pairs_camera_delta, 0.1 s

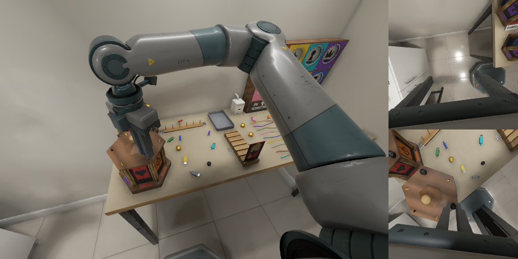R -146 68 421, 0 74 67, 83 38 -41, 17. L -625 65 271, 0 74 67, 96 -18 21, 128. Base. Head -16 42. Camera 527, 0 -74 -67

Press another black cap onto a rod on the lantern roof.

R: position x=+0 y=+11 z=+10 rotation rx=+0.0 ry=-0.1 rz=+0.1 grip=-17 | L: position x=+0 y=+0 z=+0 rotation rx=+0.0 ry=+0.0 rz=+0.1 | base forward=+0 left=+0 turn_left=+0.0
